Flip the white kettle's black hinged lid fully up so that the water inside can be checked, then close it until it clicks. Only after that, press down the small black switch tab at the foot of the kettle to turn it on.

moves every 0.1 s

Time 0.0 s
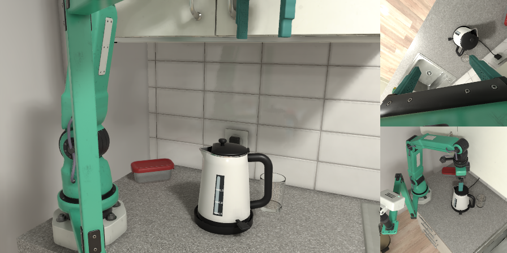C514 R532494403500600500455500589110

hold
R500503499500501500500
R501507498500502499494
R502515497500505498500
R502525495499508497493
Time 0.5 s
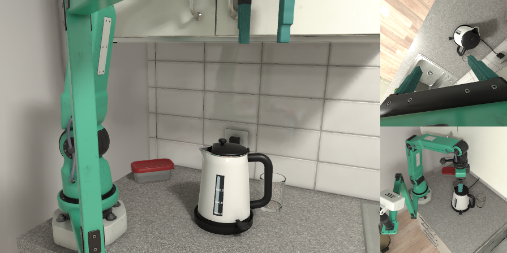C514 R533498402501600500458501591097

R501536494499512494500
R499545493498515491492
R495549496498516488500
R491550499498516486491
R486548504498515484500
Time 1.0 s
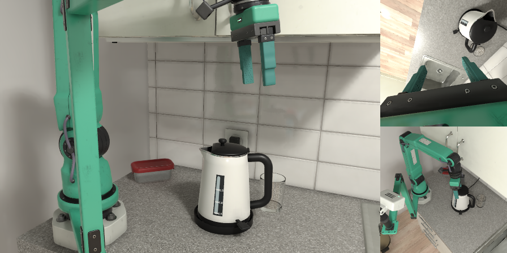C514 R532515400514599496478507597080

R483545509499514483490
R480542517500512482500
R478540524500509480489
R477538533502506480500
R478535542504502482490
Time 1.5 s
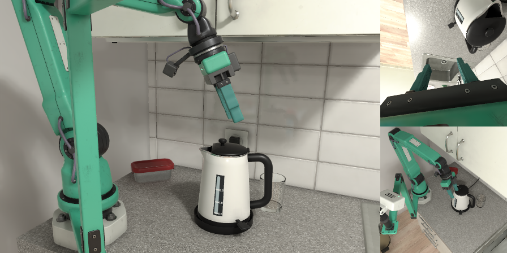C514 R523534408540591492497510599059

R482530551506498486500
R488526557507493490495
R493520556507491495500
R497515551505490500500
R500510540504492502500
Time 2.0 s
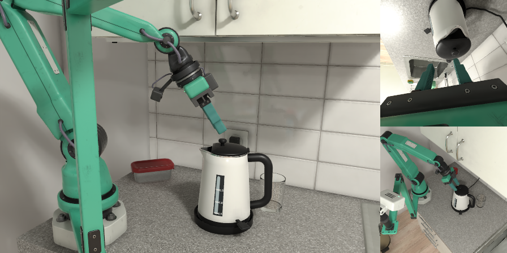C514 R518545431552585504489502599044

R501506529502494503500
R501503518501496502500
R501501510501498501497
R500501505500499501497
R500500502500500501497
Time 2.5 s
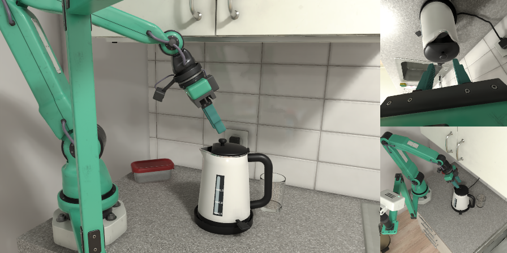C514 R518546437550586508485500599041

hold
R500500500500500500500
hold
R500500500
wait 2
R502504500
R505509501500500501500
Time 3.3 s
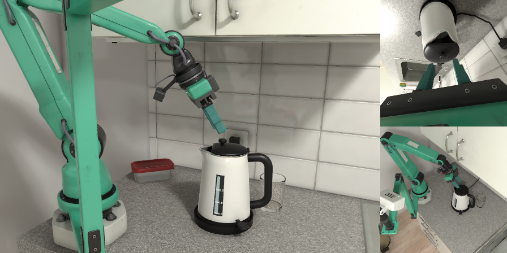C514 R518547437550586508485500599041

R507515501500500502500
R509518501500500503491
R508518501
R507515501500500502500
R504509501
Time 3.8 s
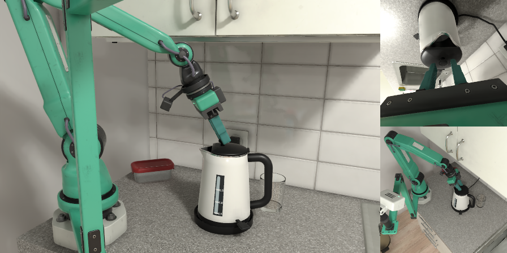C514 R521553437547588507485500599032

hold
R501501500
R500500500500500500486
hold
R500500500
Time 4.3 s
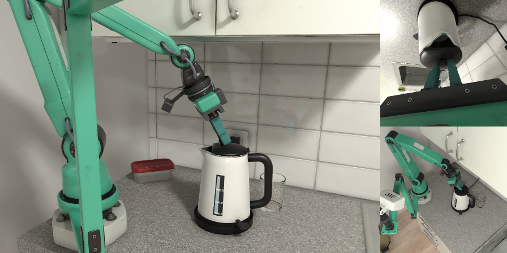C514 R522554437547588507485500599020

R500500500500500500497
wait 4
R501498500
R501496499
R502494499
R503493499
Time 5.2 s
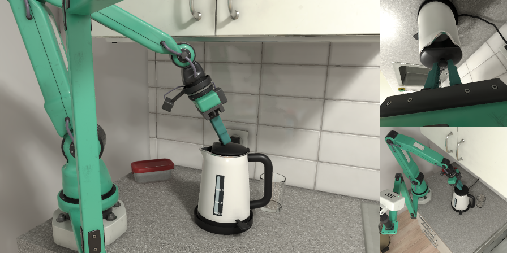C514 R522554438546588507485500599019

R503495499
R502497499500500500531
hold
hold
hold
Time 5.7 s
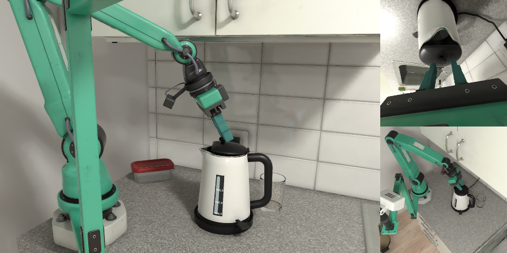C514 R523552438546588507485500599043

hold
R500500499
R500500499499499500500
R500500500497495500500
R499500500494489499500
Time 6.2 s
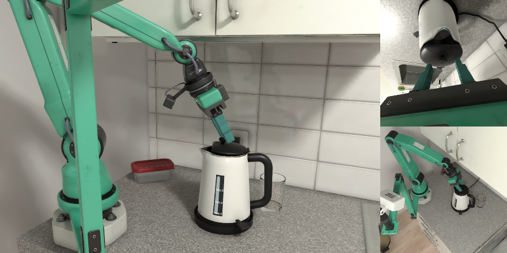C514 R523552437546588507483501599050

R497500500489479499500
R494500499484470498500
R493501499480463498500
R492502499479459498500
R492503499478457499500
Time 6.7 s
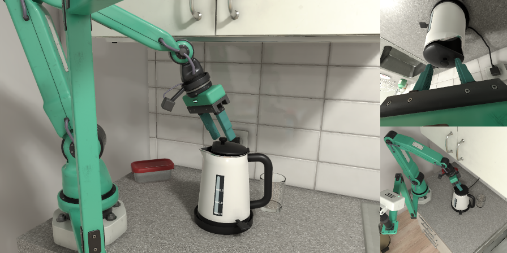C514 R521552437546589507444523579050

R493504499478457499500
R495505498479458498500
R496505498480460498500
R498505499484468499500
R499504499489477499500
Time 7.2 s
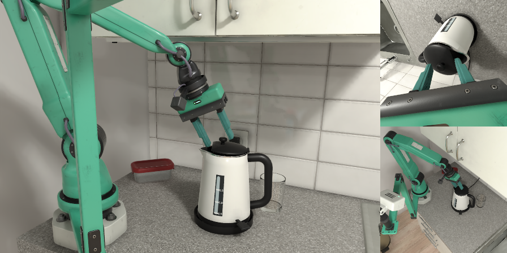C514 R518554437544590507412541524050

R500502500494488500500
hold
hold
hold
R500501500
R501502500
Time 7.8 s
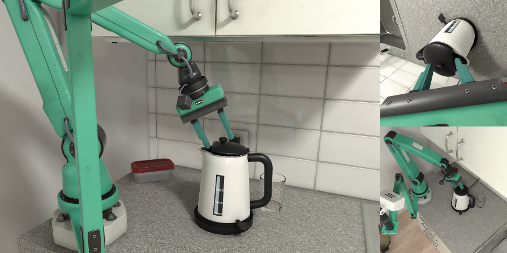C514 R518555437543590507410542512050

R503503500
R504501500
R504499500500500499500
R502496500500500498500
R502492500500499496500
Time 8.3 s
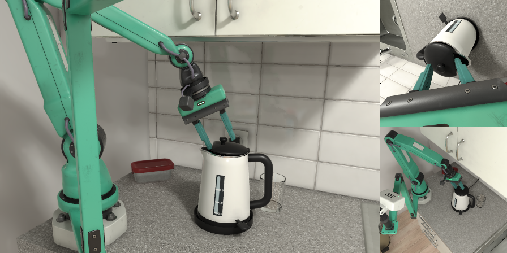C514 R519555437544590506410543512050

R502487499500499495500
R504482499500499493500
R506478499500499491500
R509475499500499490500
R511474499500499490500
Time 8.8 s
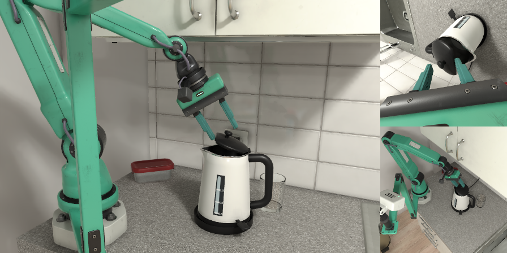C514 R521547436553584508415552511050

R513475498500499490500
R515477498500499490500
R517479497500499489500
R518481497499499489500
R519484497499499490500
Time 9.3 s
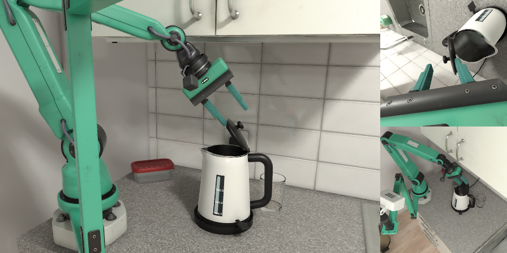C514 R528537436566575508424565510050

R519486497499500491500
R517490498499500492500
R514493498499500493500
R510496498
R507498499
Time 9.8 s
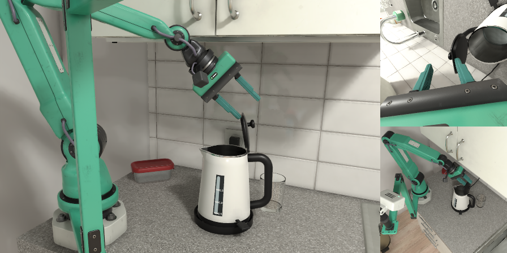C514 R535533435573567508432573508050

R504499499
hold
hold
hold
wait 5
R494499501500500498500
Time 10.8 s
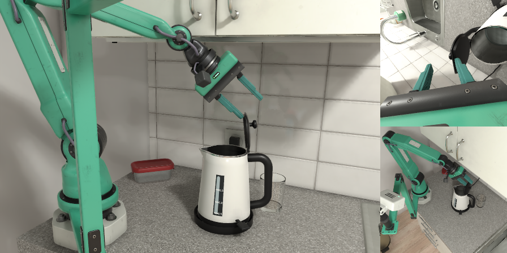C514 R536533434574567507432573508050

R490499502500499497486
R491505502501499499500
R496515502500500502500
R498523501501500504500
R497527501501500505500
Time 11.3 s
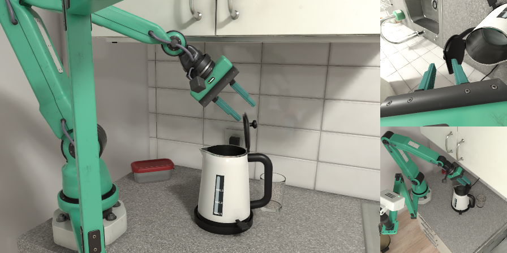C514 R533536435574567508432573508036

R492520502
R487512502
R483506503
R481506503501499502514
R485509503501500507500
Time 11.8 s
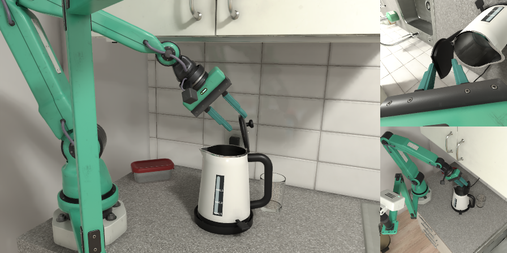C514 R528542436571569509430571509036

R490512502501501512500
R491516502501502514500
R488519501500501513500
R487519501500501512500
R487518500500501510500
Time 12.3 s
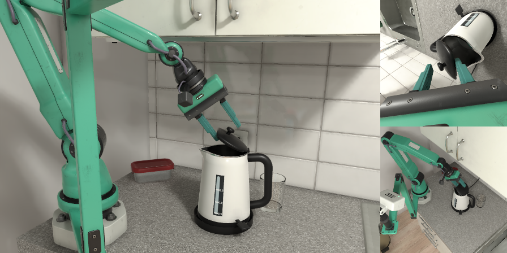C514 R523548436560580508420559510050

R487514501500501509500
R486510501500501508500
R487503501
R490498501
R497492501
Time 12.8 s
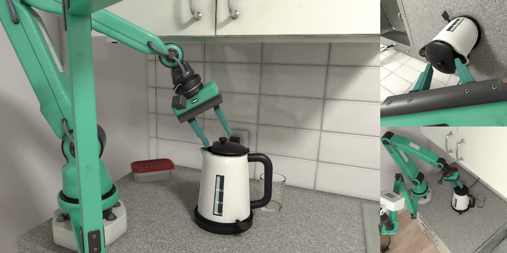C514 R517552437550586508414549512050

R503490500
R512490501
R516495501
R515502501
R511508500
